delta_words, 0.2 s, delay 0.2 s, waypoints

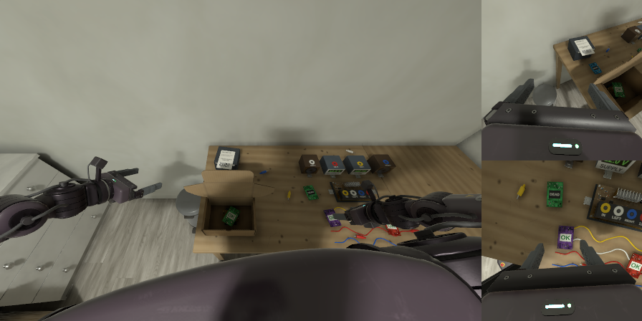R 404 627 214, -11 94 31, 95 0 31, 72. L -337 504 295, 39 64 66, 86 0 -50, 110. Base. Head -10 53. Camera 1547, 0 80 60, 100 0 0

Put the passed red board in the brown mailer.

R right 54 down 7 near 5 cw 5 L right 0 tipaway 0 B500500500
